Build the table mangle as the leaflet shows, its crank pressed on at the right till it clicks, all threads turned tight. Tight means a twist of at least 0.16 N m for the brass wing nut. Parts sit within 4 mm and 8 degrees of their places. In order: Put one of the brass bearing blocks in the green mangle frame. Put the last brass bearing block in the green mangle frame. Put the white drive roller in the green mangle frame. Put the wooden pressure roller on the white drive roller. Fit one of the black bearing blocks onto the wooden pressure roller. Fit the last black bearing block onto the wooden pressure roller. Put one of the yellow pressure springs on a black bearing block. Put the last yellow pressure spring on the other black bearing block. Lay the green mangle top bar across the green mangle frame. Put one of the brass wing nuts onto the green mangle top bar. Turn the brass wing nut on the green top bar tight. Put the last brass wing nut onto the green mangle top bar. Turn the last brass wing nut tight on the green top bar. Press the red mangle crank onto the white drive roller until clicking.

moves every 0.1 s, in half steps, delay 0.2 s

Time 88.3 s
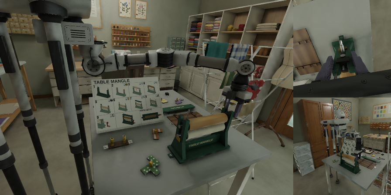C523 R609583402501600501536501407052e526523439

R506476503
R511458503
R513444504
R510446524502506499500
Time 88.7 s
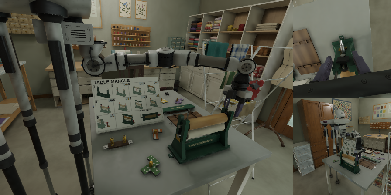C523 R610581402501600501536501407052e526523438

R499458555504516500500
R488478585504526500500
R478498601504530500500
R472514607503532501500
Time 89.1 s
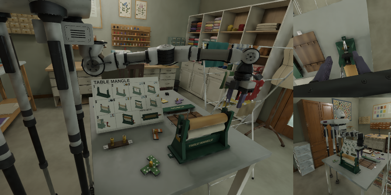C523 R611570409501600503529502404052e525517442

R469522604503532501500
R468524603503532501500
R468526603502530504500
R467528601502530504500
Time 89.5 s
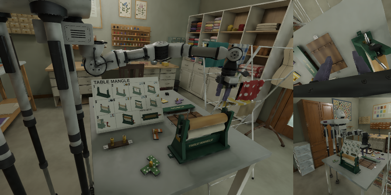C523 R605573431502600505506505400052e519516464

R467530601502532504500
R467530601501532502500
R465530602502532504500
R465530602502534504500
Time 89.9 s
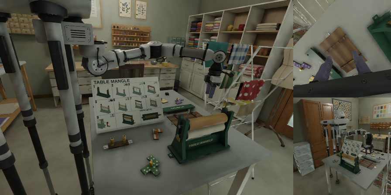C523 R599578449501600506486506401052e513517476

R464530600502534504500
R464530600501534502500
R464530600501534502500
R464530600502534504500
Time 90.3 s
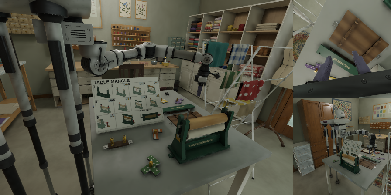C523 R592585470500600507463506407052e504519489

R464530600502534504500
R464530600502536504500
R462530601502536504500
R462530601502538504500
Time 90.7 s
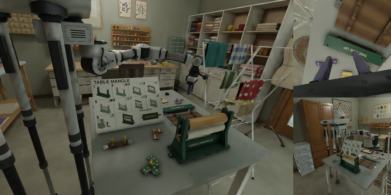C523 R583592494500600508439506421052e493523501

R462528601502538504500
R464528600502538504500
R464528600502536504500
R464528600502538504500
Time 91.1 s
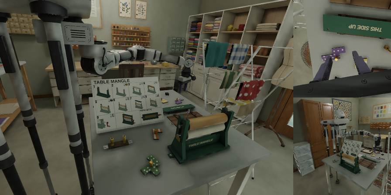C523 R577597512500600508422505438052e487526505

R462528601502538504500
R463526603502538504500
R464526600504538503500
R468524594504534503500
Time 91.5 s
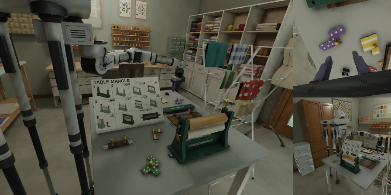C523 R569603533499600509408503461052e482530509

R473520582502530504500
R478518566502524504500
R483514549502520504500
R488508533503512501500
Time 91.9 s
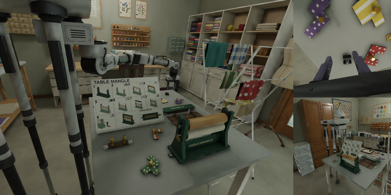C523 R562608554499599511401501487052e482536509

R495502516
R498500505
hold
hold
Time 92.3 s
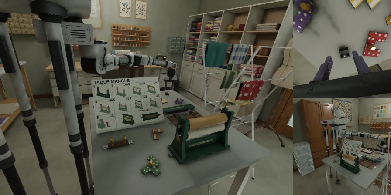C523 R560609560500599512400500494052e482537509

R496524502500502500500
R495548503
R496560505
R499554503
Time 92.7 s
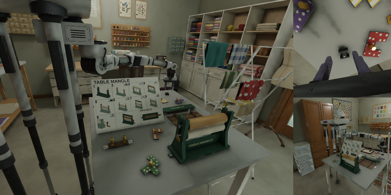C523 R559612560500599512400500495052e482538509

R501544502
R500532500
R499516503
hold
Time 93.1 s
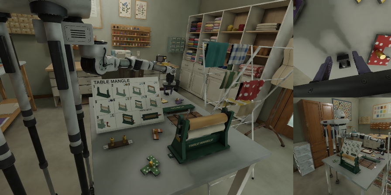C523 R559623561500599512400500495052e484545507

R500502500
hold
hold
hold
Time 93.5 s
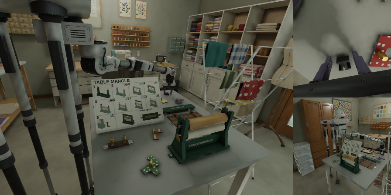C523 R559624561500599512400500495052e484546507

R500498500500500500460
R500498500500500500460
R500500500500500500460
hold
R500500500500500500461
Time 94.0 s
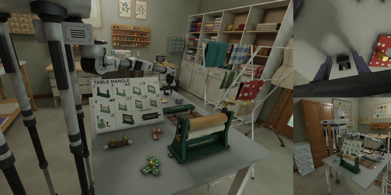C523 R559624561500599512400500495040e484545507

R500500500
R500488500
R500468500
R499448485501506502500
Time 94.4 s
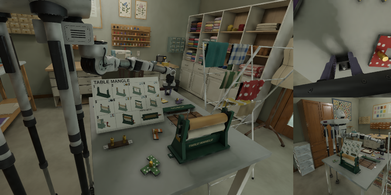C523 R559624561500599512400500495031e484546507

R497436459499518503500
R494436429497524504500
R493444409497524504500
R493454395497524504500
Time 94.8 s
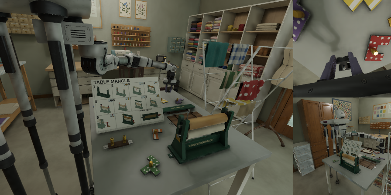C523 R558612553499599512400499505031e477536512

R491458392497522504500
R491462392498520501500
R490464390498520501500
R490466390496520502500
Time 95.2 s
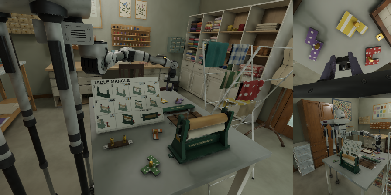C523 R557604534499599512402497519031e470529515

R492466389496520502500
R491468387498520501500
R489470388498520501500
R490470390498520501500
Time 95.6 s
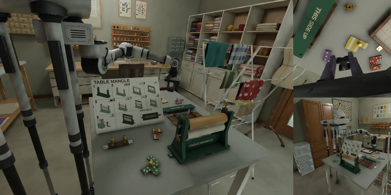C523 R554597512500599510406497533031e466522515

R490468390498520501500
R489470388498520501500
R487470389498518501500
R487470389498518501500
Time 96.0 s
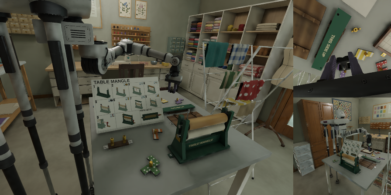C523 R552590486502600510412497547031e468516513

R488470391497520499500
R487470389497520499500
R487470389500520500500
R488470391500520500500
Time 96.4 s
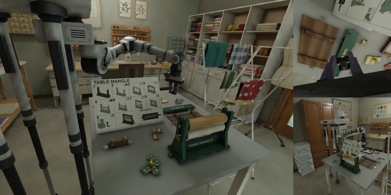C523 R549585466503600508418497558031e472512511

R488470391497520499500
R487472392497520499500
R486470390499520498500
R486470390500522500500
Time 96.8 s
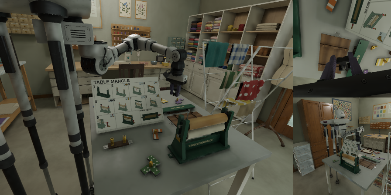C523 R547578444504600507427498569031e481508505

R487470389499522498500
R487470389499520498500
R486468390499520498500e565514443
R487470392499520498500e564520442
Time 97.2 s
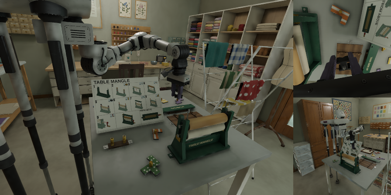C523 R544571418507600507440499580031e496504492

R488472391499520498500e561506430
R489470393499520498500
R488470394499518498500
R489474404501516497500
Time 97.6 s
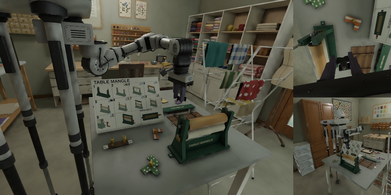C523 R541565395509599505452500588031e508505478

R490478420501514497500
R493484438499512498500
R496488453499508498500
R498492470499506498500
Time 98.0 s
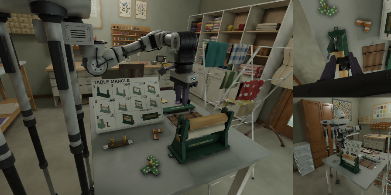C523 R539561380511599505460499592031e514502466

hold
hold
hold
R503514501
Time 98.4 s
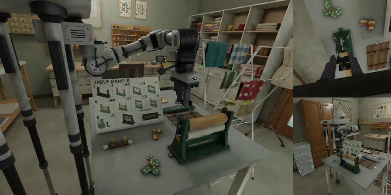C523 R539559374512599504464500593031e516502461

R503532501501498502500
R501546502
R500548500
R500544500
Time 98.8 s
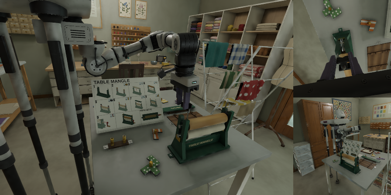C523 R539565375511599505463500593031e517504461

R500534500
R500528500
R500522500
R500518500
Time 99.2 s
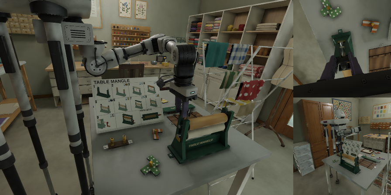C523 R539572375511599505463500593031e518507461

R500518500
R500520500
R500524500
R500524500
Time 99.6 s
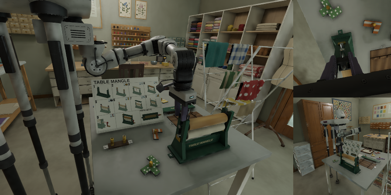C523 R539577375511599505463500593031e519509461

R500524500
R500520500
R500516500
R500512500
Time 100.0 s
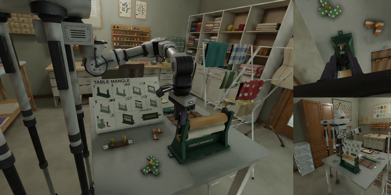C523 R539581375511599505463500593031e519511461

R500508500
hold
hold
hold
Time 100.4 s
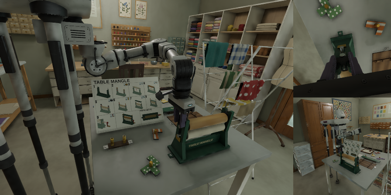C523 R539583375511599505463500593031e520512460

R500500500500500500511
hold
hold
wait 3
R497492499
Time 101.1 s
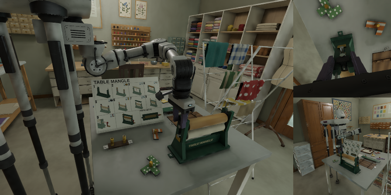C523 R539583375511599505463500593042e520512460

R494476497
R489458497
R485444497
R480444497502494499500
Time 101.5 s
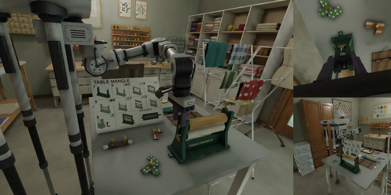C523 R538580374511599505463500593042e519511460

R472458499504480498500
R459480503507470496500e500484487
R446504508508466494500e508510489
R436524511508464494500e509512486
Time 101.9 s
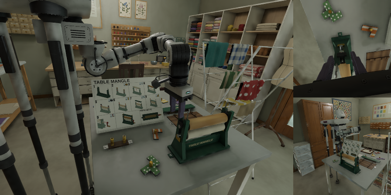C523 R533570374512599507455499589042e518505460

R429536515508462494500e506500481
R424542515509462495500
R421548517509464495500
R421550517511464494500
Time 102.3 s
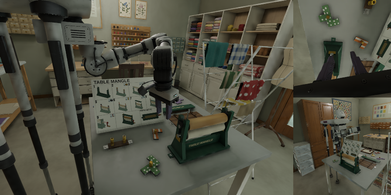C523 R519575377513598517433496574042e519506457

R422550518510464493500
R423548517508464494500
R423546517508464494500
R425544516509464495500
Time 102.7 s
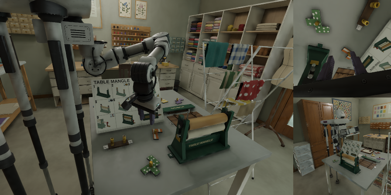C523 R503586380513596527416496555042e521505449

R428544517510464493500
R434540516510466493500
R442534514508472494500
R455526512507478496500
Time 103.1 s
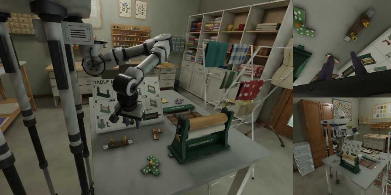C523 R488595384510593536405498531042e523507438

R464520510505482497500
R476514506504488498500
hold
hold
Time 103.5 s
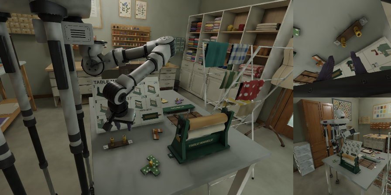C523 R479600386507591542401500516042e524510429

hold
R500500500
R501504502500500500496
R499520507500498500500
R498540514500496500500
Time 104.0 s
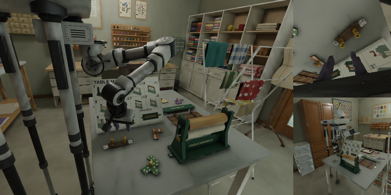C523 R478601387506591542401500515042e524511428

R499552519500496500500
R500554518
R500550513
R501542511
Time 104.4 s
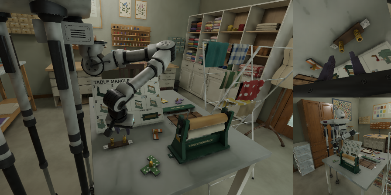C523 R478609390505590542401500513038e525515428

R502534508
R501526506
hold
R501504502498498501500
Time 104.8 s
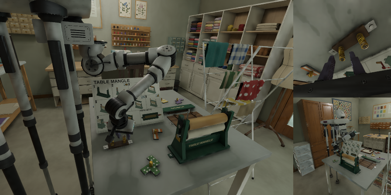C523 R478617392506590542401500513038e526520428

R500500500
R500500500500500500500
hold
R500500500500500500462
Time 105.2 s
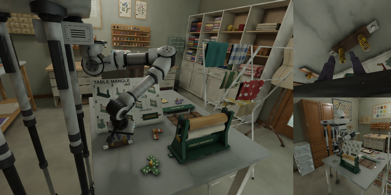C523 R478618392505591542401500512038e527521429

hold
hold
hold
hold
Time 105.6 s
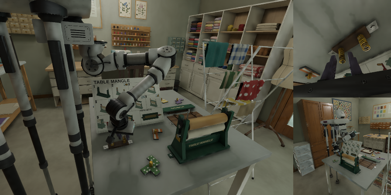C523 R478618392505591542401500512023e527522428

hold
R500498500
R500486500
R500472500
R500458500
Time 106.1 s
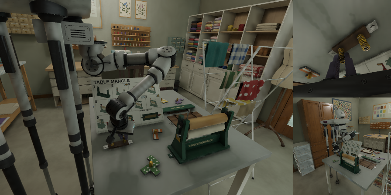C523 R478618392505591542401500512014e527521428

R505450502
R525438505501498497500
R551430507499498494500
R575432510499498494500e483464579
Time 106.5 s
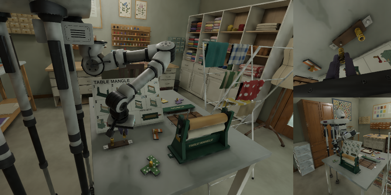C523 R480607392506591542401500512014e525513433

R594440512501498493500e485490584
R604448514502496495500e482490575
R606452513502496495500e479476556
R607454510502496495500e479474542
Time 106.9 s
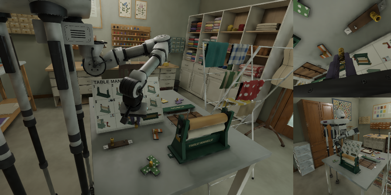C523 R495595394508591541401504511014e522508446

R606454508502498495500
R605456506501498497500
R605454506501496497500
R605454506
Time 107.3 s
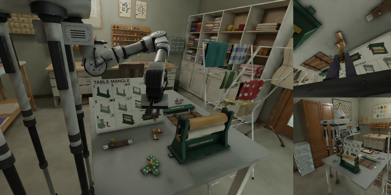C523 R520585396510590542401507508014e517503457

R604454505502498499500
R604456505502498499500
R605456502502498499500
R606456504501498502500
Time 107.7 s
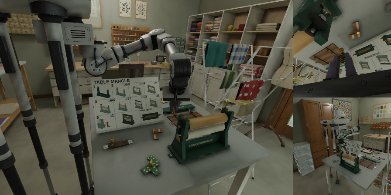C523 R539576397509590543400507506014e516501458

R606458504
R604460505499500503500
R604462505499500503500
R606466504500500504500e513504448
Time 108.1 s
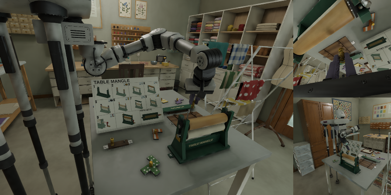C523 R561567398507590543400506504014e518501454

R607468505e515506438
R605470506499502503500
R600474506499504503500
R589482506499504503500
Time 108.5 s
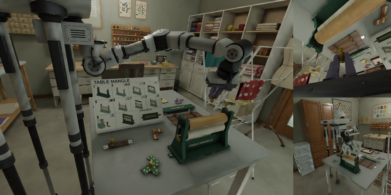C523 R583560399504590543400502504014e521502443

R574486504
R555492505500502500500
R539494505
R522498502
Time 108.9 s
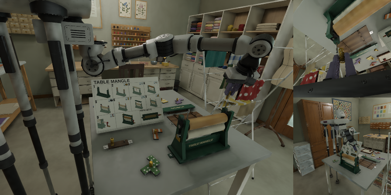C523 R601555400503591542400500506014e524509425

hold
hold
R500500500501500502500
hold
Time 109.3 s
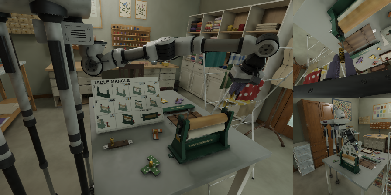C523 R604555401503591542400501507014e524511421

hold
R503518496
R504534495502500499500
R505550497
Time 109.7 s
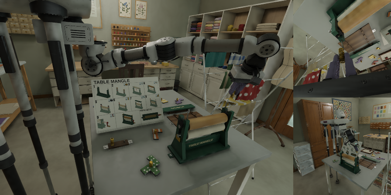C523 R604555401502591542400500507014e524511419

R502554499
R500550500
R500540500
R500530500
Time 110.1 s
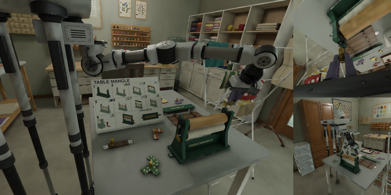C523 R604566400503590543400500507014e525516421

R500520500
R500518500
R500516500
R500514500
